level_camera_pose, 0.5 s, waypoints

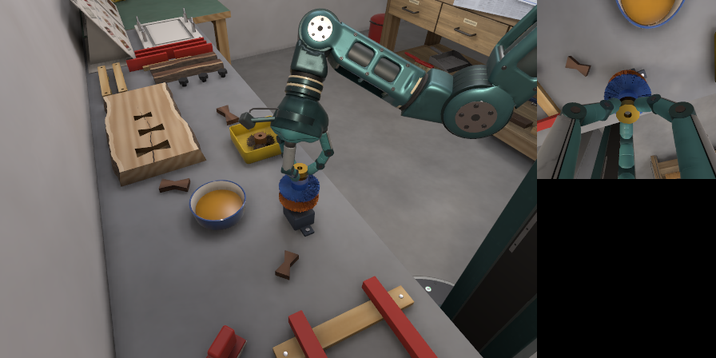R 40 440 493, 0 100 0, 45 0 89, 23, tips 0 -17 151, 18 10 149, -19 11 150. Base. Camera 1430, -3 68 73, 100 4 0
R510610373500600500545500589023t500500500i500500500m500500500 B500500500

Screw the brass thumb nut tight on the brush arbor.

R511610374500600500575500566008t500529481i469482477m534480473
